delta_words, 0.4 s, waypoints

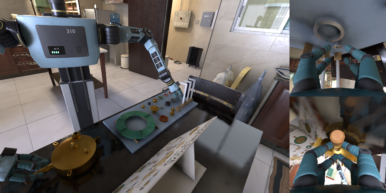R -349 484 281, 69 63 36, -66 34 67, 14, tips 18 -16 130, 19 15 130, -19 5 131, -19 -5 131. L 299 497 859, 64 76 -7, 10 0 99, 32, tips 19 24 131, 19 -24 131, -19 -24 131, -19 24 131. Base. Camera 1302, 3 51 86, 100 -5 0

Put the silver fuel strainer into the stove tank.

R right 0 close 14t500513495i500478489m500478488r500522488 L left 1 down 2 tipaway 0 close 10t500495500i500506500m500505500r500494500 B500500500
